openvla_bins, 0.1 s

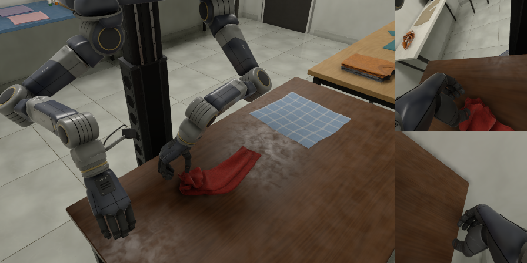R -175 211 701, 1 81 59, 59 47 -65, 28, tips 15 25 124, 21 69 125, 4 68 125, -12 69 122, -28 71 109. L -58 120 939, 20 80 57, 98 -11 -19, 34, tips 15 -23 124, 21 -72 126, 4 -72 125, -12 -72 122, -28 -74 109. Base. Camera 835, -1 -81 -59

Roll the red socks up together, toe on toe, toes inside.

128 128 128 128 128 128 76 128 128 128 128 128 128 128 128 128 128 128 128 128 128 128 129 134 133 129 126 129 110 128 128 128 128 128 128 128 128 128 128 128 128 128 128 128 128 128 128
